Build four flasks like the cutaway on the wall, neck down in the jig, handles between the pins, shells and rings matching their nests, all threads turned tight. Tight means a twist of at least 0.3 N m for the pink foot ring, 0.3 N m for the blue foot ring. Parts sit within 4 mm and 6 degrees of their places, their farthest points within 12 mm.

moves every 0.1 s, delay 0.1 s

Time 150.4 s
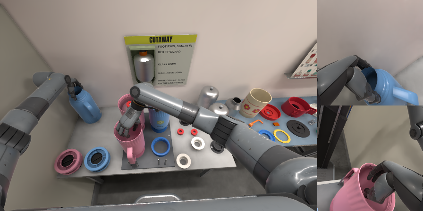C552 R465652328489599495434489426019t518535620i525568623m506574623r484580621e553598299 L377653393500600499505499400076t516498625i528407627m506404624r483408621e398585284

Li499515501
hold
Rt500501500i500499500m500500501
R499499498t500507500i500495500m500494500r501494500
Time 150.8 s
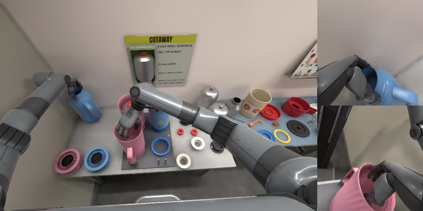C552 R465652328489599495434489426048t516515624i526579625m506580624r484580621e553598299 L377653393500600499505499400075t516498624i528408627m506404624r483408621e398585284

R497497496m500490500r501490500
R496490496i500495500m500495500r500495500
R498482498t500504500i500495500m500495500r500495500
R501472500500501501500i500495500 L500494499
